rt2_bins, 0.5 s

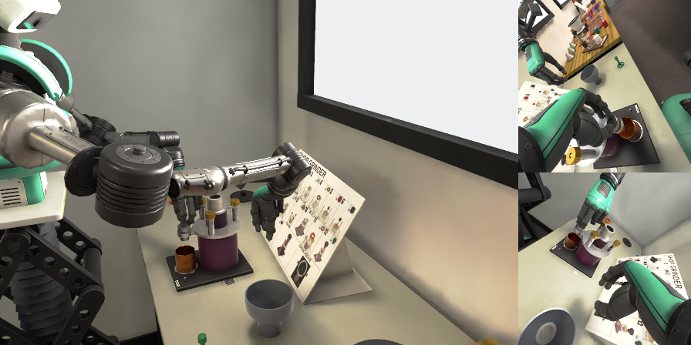R 484 -209 202, 0 0 -100, 0 100 0, 30, tips 15 24 124, 24 69 125, 6 70 125, -10 40 66, -22 39 59. L 331 0 165, 0 0 -100, -23 97 -1, 17, tips 16 -33 122, 23 -65 124, 6 -65 124, -10 -41 63, -21 -40 57. Base. Camera 172 -972 651, 34 87 -35, 93 -37 -2

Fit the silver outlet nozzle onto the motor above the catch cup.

0 128 128 128 128 128 128 177 128 128 128 128 128 128 128 128 128 128 128 128 128 128 128 128 128 128 128 128 133 225 127 128 130 128 131 129 128 131 129 128 128 130 128 129 129 128 128 128
